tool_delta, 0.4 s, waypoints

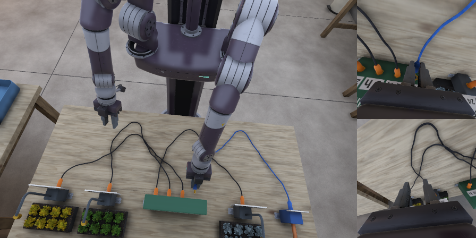R -262 735 347, -11 94 -33, 95 0 -30, 34. L 106 831 113, -3 93 -38, 100 0 -8, 14. Base. Camera 891, 4 89 45, 100 -4 0

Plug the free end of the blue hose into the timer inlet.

R500500500500500500500 L480505509500500501486 B500500500
